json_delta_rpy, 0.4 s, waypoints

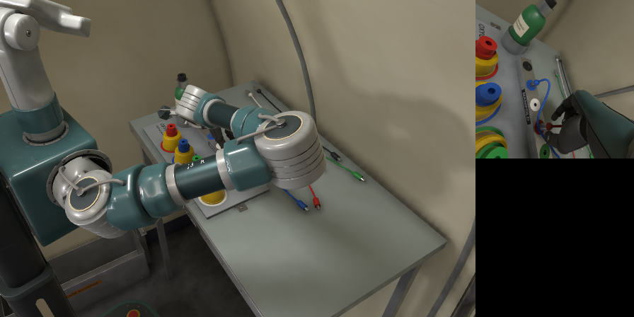R 459 -50 78, 16 -23 -96, 86 50 3, 11, tips 15 29 125, 15 66 126, 6 45 72, -10 40 64, -21 39 59. Base. Camera -93 -688 794, 50 55 -67, 74 -67 0

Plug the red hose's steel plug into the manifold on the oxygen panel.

{"arm": {"position": {"x": -0.5, "y": -0.6, "z": 0.6}, "rotation": {"roll": 7.2, "pitch": 5.7, "yaw": 1.3}, "thumb": {"thumb_x": 0.2, "thumb_y": -0.7, "thumb_z": 0.1}, "index": {"index_x": -0.2, "index_y": -0.4, "index_z": -0.1}, "middle": {"middle_x": 0.0, "middle_y": 0.0, "middle_z": 0.5}, "ring": {"ring_x": 0.0, "ring_y": 0.0, "ring_z": 0.3}, "little": {"little_x": 0.4, "little_y": 0.4, "little_z": 0.1}}, "base": {"forward": -0.5, "left": -0.6, "turn_left": 0.0}}
